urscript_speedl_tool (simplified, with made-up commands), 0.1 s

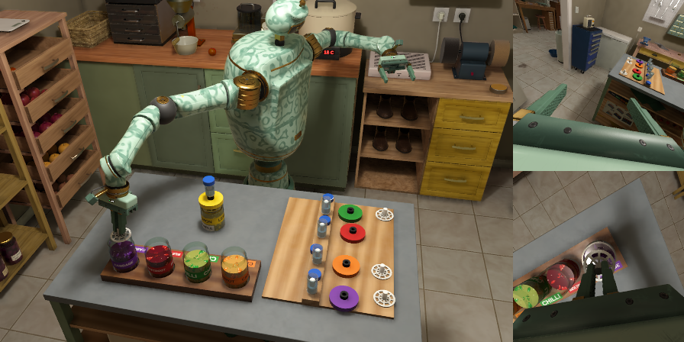R -448 955 1067, -11 98 -18, -88 -1 47, 12. L 578 859 1862, 13 34 -93, -99 -1 -14, 110. Base. Camera 1125, -2 58 82, 100 3 0

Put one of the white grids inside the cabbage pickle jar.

right: speedl(in_tool([0.024, 0.001, 0.032, 0.04, 0.01, 0.01]), a=5)
right: rq_move(255)
left: speedl(in_tool([0.000, 0.000, 0.000, 0.00, 0.00, 0.00]), a=5)
left: rq_move(0)
set_base([0.000, 0.000, 0.00])
